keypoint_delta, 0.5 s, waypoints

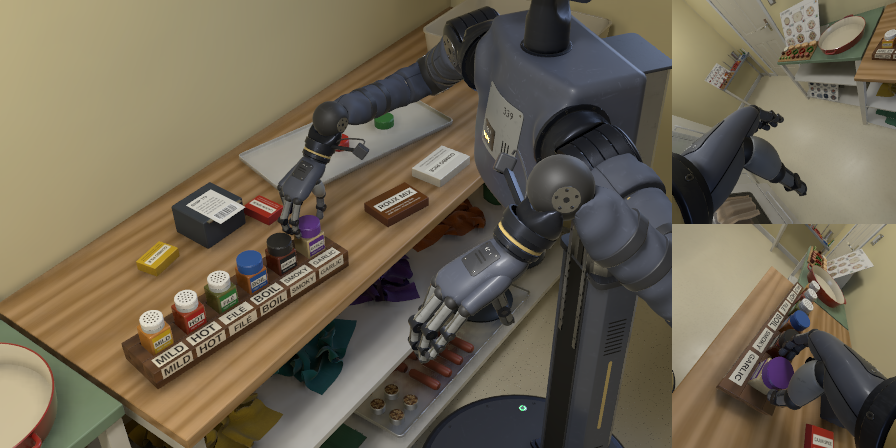R -133 1122 1468, 0 100 1, -70 1 -72, 58, tips 15 10 124, 24 82 125, 6 82 125, -10 41 63, -22 40 55. L 105 774 783, 0 100 0, 96 0 28, 96, tips 15 12 123, 21 -106 124, 4 -106 125, -13 -107 122, -28 -104 102. Base. Camera 1238, -4 61 79, 100 6 0

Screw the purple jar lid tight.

R500498501431501514569499482t500501500i500500500m500500500r500500503l500500504 L500501499499500501499500501 B500500500
